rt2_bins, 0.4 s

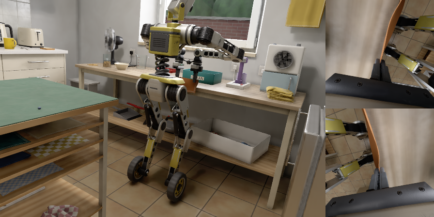R 280 -75 824, -8 0 -100, 100 2 -8, 2. L 277 79 825, -8 0 -100, -99 -9 8, 2. Base. Camera -1403 -869 1121, 81 51 -28, 55 -83 8

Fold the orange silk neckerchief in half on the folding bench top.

0 158 129 118 128 147 128 254 158 129 119 128 148 128 243 128 128 128
